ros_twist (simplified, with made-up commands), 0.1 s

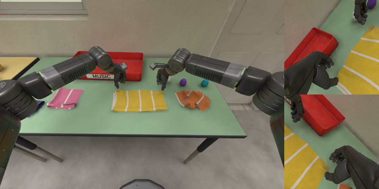R 627 -108 62, -12 3 -99, 97 20 -12, 40, tips 15 19 125, 21 75 126, 4 75 126, -13 74 122, -27 77 110. L 641 127 60, -12 4 -99, -91 39 12, 40, tips 14 -20 125, 21 -74 125, 4 -74 125, -13 -75 122, -27 -77 110. Base. Head 0 40. Camera 141 0 513, 68 0 -74, 0 -100 0

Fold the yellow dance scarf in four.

right_twist: {linear: {x: -0.087, y: 0.014, z: 0.023}, angular: {x: 0.02, y: -0.13, z: 0.62}}
right_gripper: {position: 0.041}
right_thumb: {thumb_x: 0.000, thumb_y: 0.000, thumb_z: 0.000}
right_index: {index_x: 0.000, index_y: 0.000, index_z: 0.000}
right_middle: {middle_x: 0.000, middle_y: 0.000, middle_z: 0.000}
right_ring: {ring_x: 0.000, ring_y: 0.000, ring_z: 0.000}
right_little: {little_x: 0.000, little_y: 0.000, little_z: 0.000}
left_twist: {linear: {x: -0.018, y: -0.021, z: 0.024}, angular: {x: -0.07, y: -0.05, z: -0.39}}
left_gripper: {position: 0.039}
left_thumb: {thumb_x: 0.000, thumb_y: 0.000, thumb_z: 0.000}
left_index: {index_x: 0.000, index_y: 0.000, index_z: 0.000}
left_middle: {middle_x: 0.000, middle_y: 0.000, middle_z: 0.000}
left_ring: {ring_x: 0.000, ring_y: 0.000, ring_z: 0.000}
left_little: {little_x: 0.000, little_y: 0.000, little_z: 0.000}
cmd_vel: {linear: {x: 0.000, y: 0.000}, angular: {z: 0.00}}
head: {pan: 0.00, tilt: 0.00}
